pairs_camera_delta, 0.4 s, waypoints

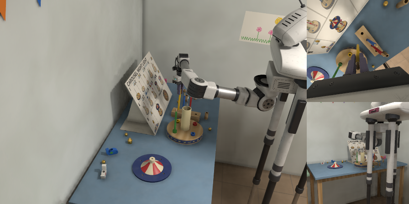R 170 -63 1887, -4 88 47, 74 -29 61, 11. Base. Camera 1912, 3 -86 -51

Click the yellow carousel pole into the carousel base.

position x=+6 y=+40 z=-63 rotation rx=+2.5 ry=-2.6 rz=-2.9 grip=-11 | base forward=+0 left=+0 turn_left=+0.0
